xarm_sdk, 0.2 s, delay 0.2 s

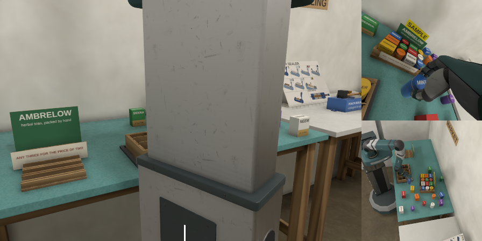R 353 276 167, 6 6 -100, 76 65 8, 40, tips 15 19 124, 21 74 125, 4 75 125. Base. Camera -483 -268 322, 73 63 -25, 65 -76 0
arm.set_servo_cartesian([353.1, 276.2, 167.1, 175.2, -0.6, 130.4])
arm.set_gripper_position(357)
arm.move_thumb(15.4, 19.1, 124.1)
arm.move_index(21.0, 74.1, 125.2)
arm.move_middle(4.4, 74.7, 125.4)
base.move(0.0, 0.0, 0.0)

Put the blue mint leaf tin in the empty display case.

arm.set_servo_cartesian([352.5, 277.3, 167.6, 175.2, -0.6, 130.4])
arm.set_gripper_position(225)
arm.move_thumb(15.3, 27.0, 122.8)
arm.move_index(20.8, 69.7, 124.8)
arm.move_middle(3.8, 72.6, 124.6)
base.move(-9.2, 0.2, -2.2)
